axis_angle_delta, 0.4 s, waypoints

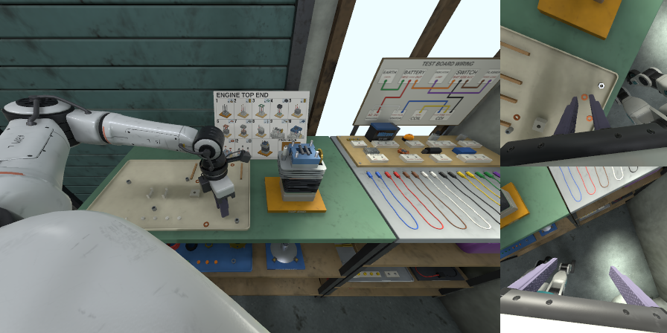R 405 -302 299, 0 0 -100, 0 -100 0, 128. L 350 298 36, 0 0 -100, -44 -90 0, 28. Base. Head 34 42. Camera 139 47 506, 62 42 -67, 56 -83 0

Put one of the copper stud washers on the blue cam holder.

right position: 0.0 0.0 0.0
left position: -0.1 -0.2 -2.2
base: 0.0 0.0 0.0
